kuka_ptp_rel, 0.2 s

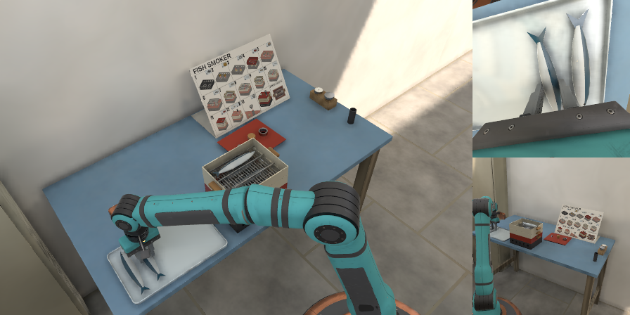R joints -54 16 94 0 69 38, 497 605 824, 0 1 -100, -27 96 1, 30. Base. Camera -237 556 1933, 65 -24 -72, -38 -92 -3

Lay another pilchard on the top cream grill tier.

PTP_REL {A1 0.06, A2 -0.77, A3 -1.95, A4 -0.21, A5 2.63, A6 1.80}
GRIP(29.0)
